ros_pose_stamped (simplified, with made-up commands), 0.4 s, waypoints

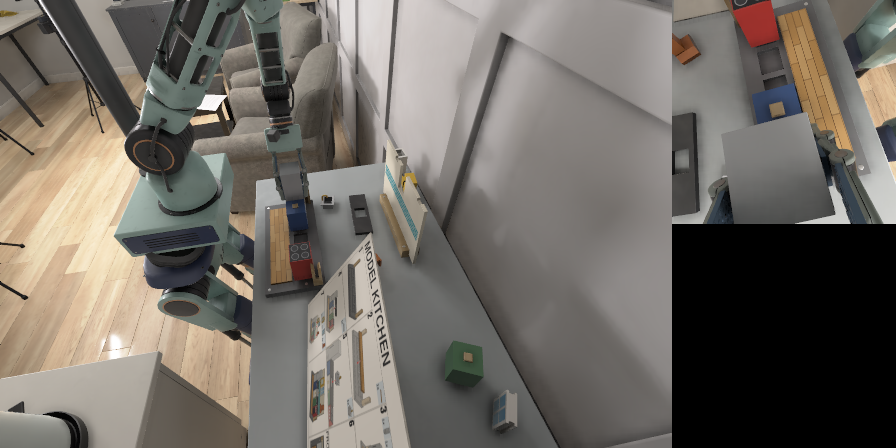R 268 89 118, 0 -44 -90, -100 0 0, 53. Base. Camera 314 -602 698, 7 68 -73, 99 -16 -5
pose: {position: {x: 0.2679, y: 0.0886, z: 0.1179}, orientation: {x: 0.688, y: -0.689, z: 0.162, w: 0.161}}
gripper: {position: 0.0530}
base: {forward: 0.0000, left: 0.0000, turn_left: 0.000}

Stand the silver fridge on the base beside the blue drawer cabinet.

pose: {position: {x: 0.2676, y: 0.0881, z: 0.1099}, orientation: {x: 0.688, y: -0.689, z: 0.161, w: 0.160}}
gripper: {position: 0.0435}
base: {forward: -0.0001, left: 0.0000, turn_left: 0.000}
